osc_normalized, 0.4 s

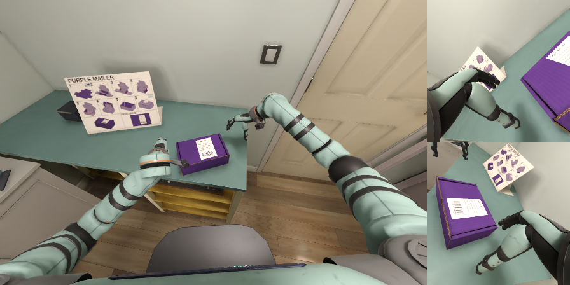R 523 -131 153, -13 12 -98, 66 75 1, 81, tips 13 -9 104, 18 88 105, 3 88 105. L 433 169 148, 29 10 -95, -92 -24 -31, 75, tips 13 5 104, 18 -83 105, 3 -83 105. Base. Head -3 49. Camera 90 -4 622, 63 -3 -77, -5 -100 0

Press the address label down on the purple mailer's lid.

[0.003, -0.023, 0.002, -0.008, -0.002, 0.007, -1.00, 0.000, 0.000, 0.000, 0.000, 0.000, 0.000, 0.000, 0.000, 0.000, -0.001, 0.000, 0.001, 0.000, 0.000, 0.000, -0.87, 0.000, 0.000, 0.000, 0.000, 0.000, 0.000, 0.000, 0.000, 0.000, 0.000, 0.000, 0.000, 0.000, 0.000]
